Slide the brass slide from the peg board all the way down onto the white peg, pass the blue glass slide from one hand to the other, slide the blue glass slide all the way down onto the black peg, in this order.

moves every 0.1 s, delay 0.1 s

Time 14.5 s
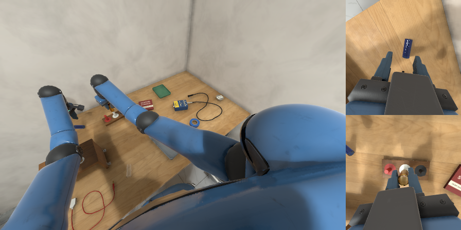C550 R401632378472594521560500580024e480592318 L352640350477597500502500600050e407601285

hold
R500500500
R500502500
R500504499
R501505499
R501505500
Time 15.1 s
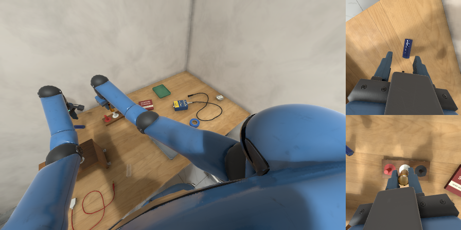C550 R401634378472594521560500580024e480592318 L352640350477597500502500600050e407601285

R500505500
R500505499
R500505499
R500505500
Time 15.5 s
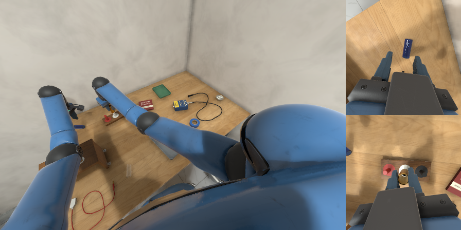C550 R401636378472594521560500580024e480593318 L352640350477597500502500600050e407601285

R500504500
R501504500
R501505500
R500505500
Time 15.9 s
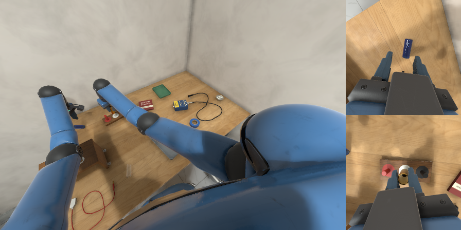C550 R401639378472594521560500580024e480594317 L352640350477597500502500600050e407601285

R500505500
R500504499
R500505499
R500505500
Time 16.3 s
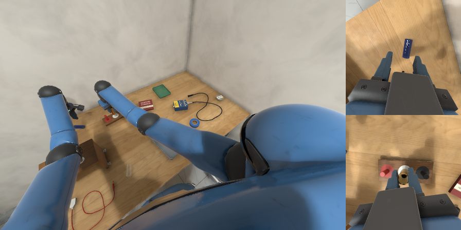C550 R401641378472594521560500580024e481594317 L352640350477597500502500600050e407601285

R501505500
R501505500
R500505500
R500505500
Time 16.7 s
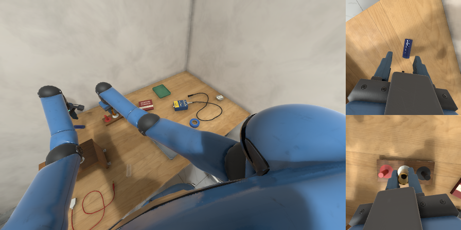C550 R401643378472594521560500580024e481595317 L352640350477597500502500600050e407601285

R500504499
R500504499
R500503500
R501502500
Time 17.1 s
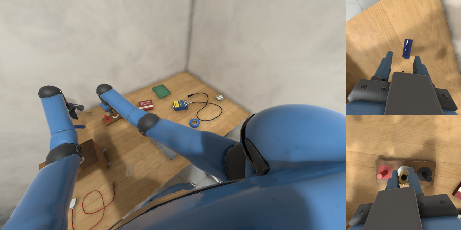C550 R401646378472594521560500580024e481595317 L352640350477597500502500600050e407601285

R501502500
hold
hold
R500502500500500499515
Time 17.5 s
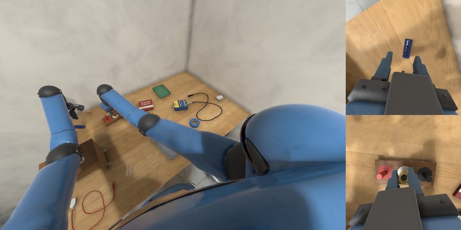C550 R401646378472594521560500580024e481595317 L352639350477597500502500600050e407601285

hold
R501502500500500500500
hold
R500501500
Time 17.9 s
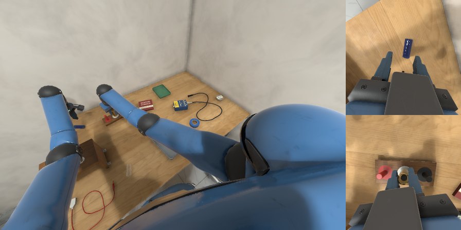C550 R401646378472594521560500580030e481595317 L352639350477597500502500600050e407601285

hold
R501497499 L501499500
R503491498 L504501501501499500500
R506484497 L507502504
